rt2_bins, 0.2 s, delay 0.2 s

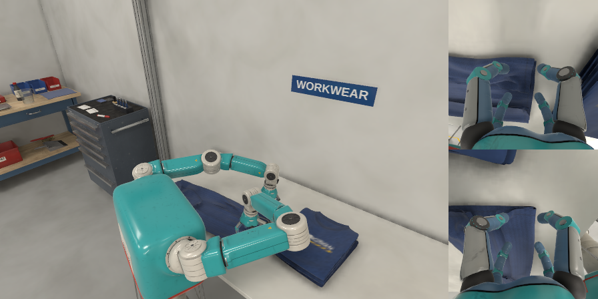R 379 -85 84, -4 9 -99, -94 34 7, 64, tips 0 -39 123, 38 0 123, 0 38 123, -38 0 123. L 563 11 84, -3 8 -100, 95 -31 -5, 63, tips 0 38 123, 38 0 123, 0 -39 123, -38 0 123. Base. Camera -147 -833 1014, 43 76 -48, 86 -51 -4

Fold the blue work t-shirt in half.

0 128 128 128 128 128 128 125 128 128 128 128 128 128 128 128 128 128 128 128 127 128 128 128 128 128 126 128 128 128 128 128 128 128 128 128 128 128 128 128 128 128
